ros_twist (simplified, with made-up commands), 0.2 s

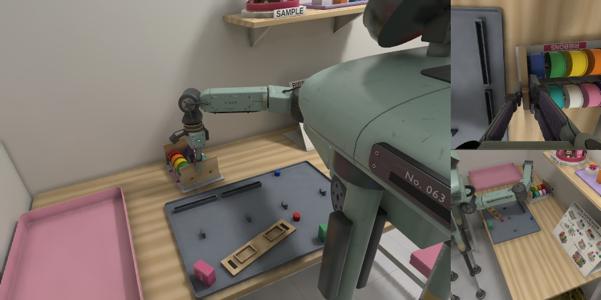R 736 257 88, -2 3 -100, 100 10 -2, 11. Base. Camera -147 392 668, 83 -23 -51, -30 -95 -7

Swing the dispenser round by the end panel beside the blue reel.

twist: {linear: {x: -0.001, y: 0.005, z: -0.003}, angular: {x: -0.04, y: 0.00, z: -0.02}}
gripper: {position: 0.000}
cmd_vel: {linear: {x: 0.000, y: 0.000}, angular: {z: 0.00}}
